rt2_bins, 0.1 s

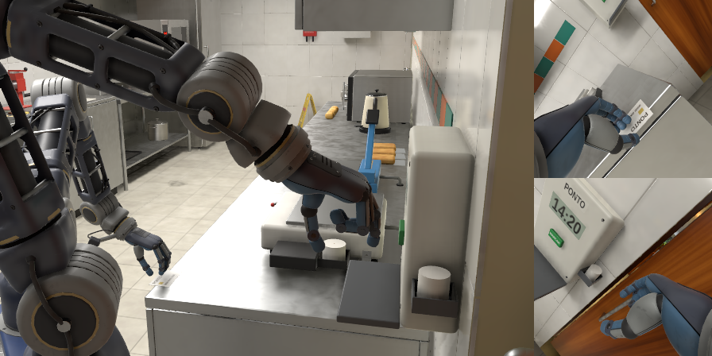R 461 -360 384, 20 3 -98, 79 -60 14, 31, tips 13 10 104, 13 69 106, 5 37 62, -8 34 55. L 500 422 18, 17 -18 -97, -68 69 -25, 18, tips 13 -24 105, 17 -55 106, 4 -54 105, -10 -55 102. Camera 86 -808 625, 50 82 -28, 85 -52 -1

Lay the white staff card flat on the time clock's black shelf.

0 128 128 128 128 128 128 157 128 128 128 128 128 128 128 128 128 128 128 128 127 129 127 119 119 128 198 128 128 128 128 128 128 128 128 128 128 128 128
